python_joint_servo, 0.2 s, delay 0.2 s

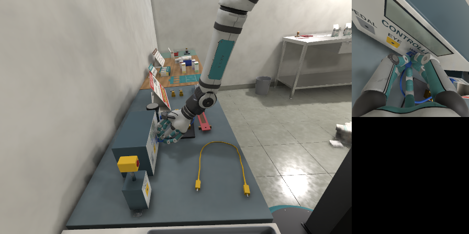R joints 37 73 90 141 32 -58, 642 -333 69, 72 -12 -69, -36 -91 -21, 18, tips 0 -14 147, 13 -4 146, 8 11 147, -16 17 150, -22 -3 149. Torso joints 882. Camera 612 240 503, -5 -85 -52, -99 12 -10
arm.servo_j([0.642, 1.272, 1.568, 2.464, 0.555, -1.019])
arm.gripper.move(0.018)
arm.move_thumb(0.000, -0.014, 0.147)
arm.move_index(0.013, -0.004, 0.146)
arm.move_middle(0.008, 0.011, 0.147)
arm.move_ring(-0.016, 0.017, 0.150)
arm.move_little(-0.022, -0.003, 0.149)
torso.move(0.882)

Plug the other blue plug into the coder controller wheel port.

arm.servo_j([0.628, 1.288, 1.502, 2.449, 0.560, -0.987])
arm.gripper.move(0.003)
arm.move_thumb(0.000, -0.013, 0.147)
arm.move_ring(0.007, -0.001, 0.137)
arm.move_little(0.003, -0.005, 0.138)
